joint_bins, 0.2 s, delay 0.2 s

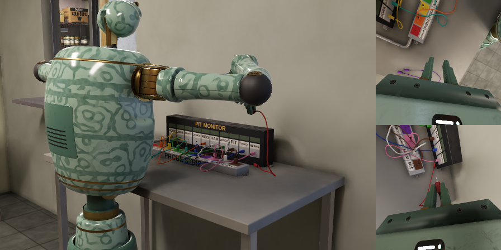R joints 88 79 -70 127 101 -79 -19, 479 -299 1090, 55 23 -80, 82 -3 56, 11. L joints 81 89 -59 120 145 -111 -7, 366 370 1085, 6 -29 -96, -97 -23 0, 23. Torso joints 330. Base. Camera -809 -1220 1311, 71 69 -18, 70 -72 0

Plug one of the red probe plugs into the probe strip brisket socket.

148 127 140 136 145 100 131 1 127 128 127 128 127 129 127 54 129 128 128 128
